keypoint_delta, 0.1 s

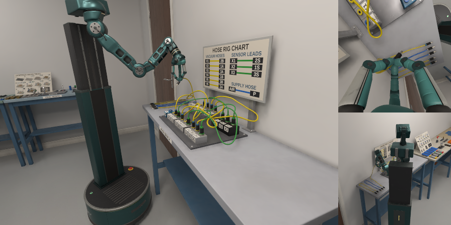R 62 135 1178, 2 100 0, -76 1 65, 3, tips 0 -10 151, 6 4 150, -10 6 151. Base. Camera 1230, -2 30 95, 100 6 0

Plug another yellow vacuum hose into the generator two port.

R501494469531495516539497510t500503498i499499499m504498498 B500500500
